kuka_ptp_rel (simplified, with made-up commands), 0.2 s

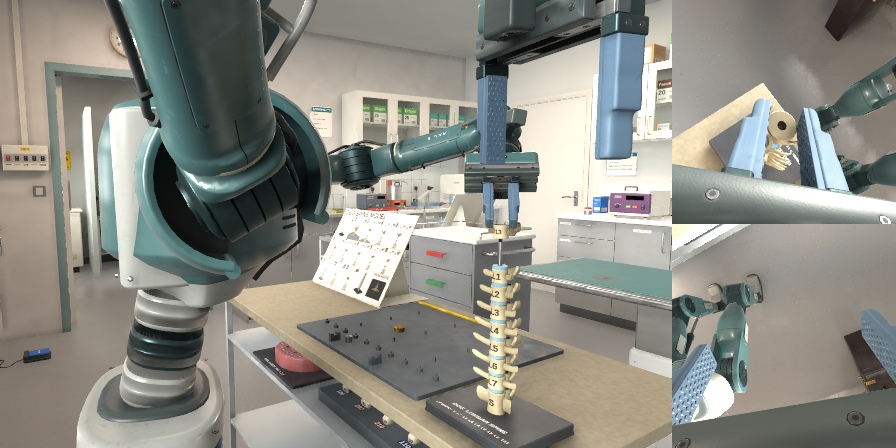R joints 29 121 2 118 -49 104 -154, 257 -384 1255, 0 0 -100, 0 -100 0, 110. L joints 93 11 -78 68 -51 84 -65, 450 -88 1171, -40 -58 -71, -82 57 0, 22. Torso joints 456. Base. Camera -1 -672 1233, 31 95 -10, 95 -31 -1

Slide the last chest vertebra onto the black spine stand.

R: PTP_REL {A1 -0.12, A2 0.03, A3 0.07, A4 -0.03, A5 0.01, A6 -0.03, A7 -0.01}
L: PTP_REL {A1 -1.25, A2 0.32, A3 -0.48, A4 0.71, A5 -0.71, A6 -0.94, A7 -0.57}
L: GRIP(19.5)
